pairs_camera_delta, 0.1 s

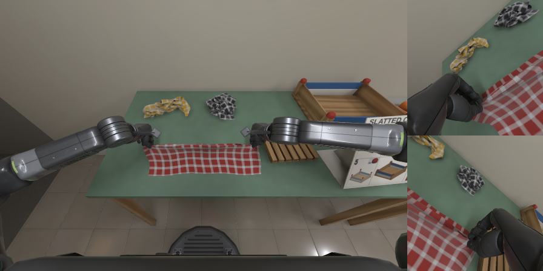R 211 33 629, 0 64 77, 0 -77 64, 0, tips 16 36 125, 22 51 126, 6 49 126, -13 47 122, -27 49 110. L -225 36 626, 0 64 77, 0 77 -64, 0, tips 15 -38 125, 22 -51 126, 5 -49 126, -12 -47 122, -27 -49 109. Base. Head 0 50. Camera 621, 0 -64 -77

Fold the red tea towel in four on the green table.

R: position x=+1 y=-6 z=-16 rotation rx=-0.1 ry=+0.0 rz=-0.1 thumb thumb_x=+4 thumb_y=+40 thumb_z=-21 index index_x=-3 index_y=-21 index_z=-10 middle middle_x=-2 middle_y=-13 middle_z=-7 ring ring_x=+0 ring_y=+0 ring_z=+0 little little_x=+0 little_y=+1 little_z=+0 | L: position x=+0 y=-7 z=-15 rotation rx=-0.1 ry=+0.0 rz=+0.0 thumb thumb_x=+5 thumb_y=-39 thumb_z=-20 index index_x=-2 index_y=+21 index_z=-11 middle middle_x=+0 middle_y=+13 middle_z=-7 ring ring_x=+0 ring_y=-1 ring_z=+0 little little_x=+0 little_y=+0 little_z=+0 | base forward=+0 left=+0 turn_left=+0.0
